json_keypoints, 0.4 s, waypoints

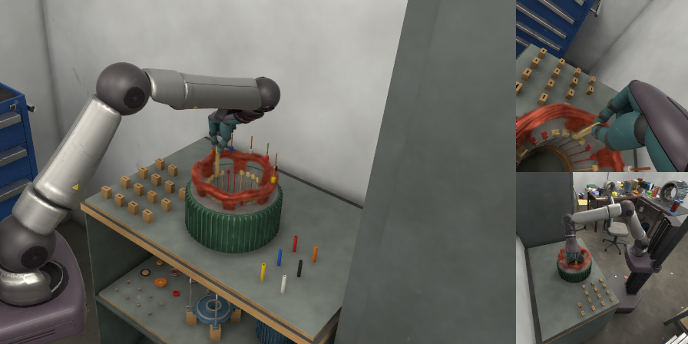R 569 211 224, -3 9 -100, -25 96 9, 0, tips 15 40 124, 17 53 126, 6 45 62, -10 43 56, -22 42 50. Base. Camera 18 -918 951, 43 72 -54, 88 -47 7
{"arm": {"points": [572.5, 200.6, 343.4, 571.4, 201.3, 223.0, 566.5, 220.6, 224.8], "thumb": [15.3, 40.1, 124.2], "index": [17.0, 52.9, 125.5], "middle": [6.3, 45.1, 62.5], "ring": [-10.3, 43.0, 55.8], "little": [-22.2, 42.0, 50.4]}, "base": [0.0, 0.0, 0.000]}

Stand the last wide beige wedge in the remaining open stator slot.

{"arm": {"points": [572.9, 200.7, 336.4, 571.8, 201.3, 216.0, 566.8, 220.6, 217.8], "thumb": [17.8, 50.1, 121.0], "index": [18.2, 42.9, 121.8], "middle": [6.3, 45.1, 62.4], "ring": [-9.8, 41.7, 56.3], "little": [-21.8, 42.1, 50.3]}, "base": [0.0, 0.2, 0.000]}
